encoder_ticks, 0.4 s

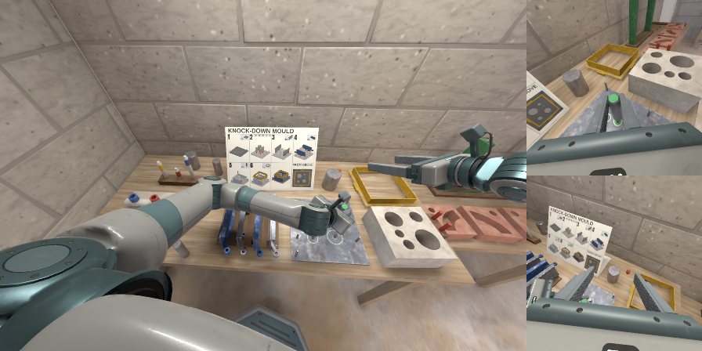R joints 86 62 -85 126 60 -43 -144, 644 -179 1117, 63 53 -57, 64 -77 0, 94. L joints 53 16 -83 119 6 -78 -114, 580 -119 924, 70 -42 -57, -51 -86 1, 25. Torso joints 755. Base. Head 21 46. Camera 131 27 1482, 65 25 -72, 36 -93 0
3023,2752,1078,3481,2725,1558,415,94,2646,2228,1101,3398,2113,1160,749,25,755,0,0,2048,2290,2570

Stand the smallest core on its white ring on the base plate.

3023,2752,1078,3481,2725,1559,415,94,2642,2231,1098,3396,2109,1164,751,0,756,0,0,2048,2290,2570
